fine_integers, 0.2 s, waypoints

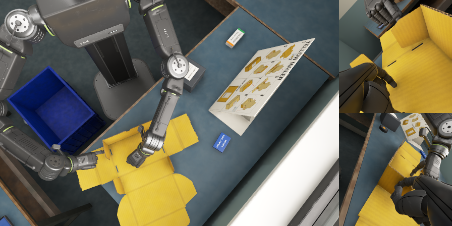R 509 -237 53, -4 0 -100, 13 99 -1, 0, tips 27 66 79, 24 91 102, 4 34 53, -9 31 49, -19 31 45. L 579 -70 15, 0 0 -100, -24 97 0, 32, tips 11 -9 105, 13 -70 105, 5 -37 63, -8 -34 55, -18 -33 50. Base. Camera 704 27 1045, -24 11 -96, 41 91 1
50916,-23748,5280,-2101,-30974,111,0,2748,6563,7904,2372,9094,10216,440,3358,5342,-850,3127,4922,-1869,3109,4540,57893,-7044,1484,-3828,31144,55,3241,1145,-855,10480,1294,-7045,10490,517,-3668,6281,-819,-3367,5527,-1792,-3314,4975,0,0,0

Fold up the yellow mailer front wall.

50999,-20968,5190,-2114,-30999,112,0,2747,6557,7901,2432,9197,10223,443,3360,5332,-854,3135,4909,-1848,3108,4535,57814,-6959,1026,-3856,31160,-8,3374,1435,-744,10542,1285,-7134,10586,516,-3682,6243,-871,-3367,5535,-1745,-3313,4986,21,8,2
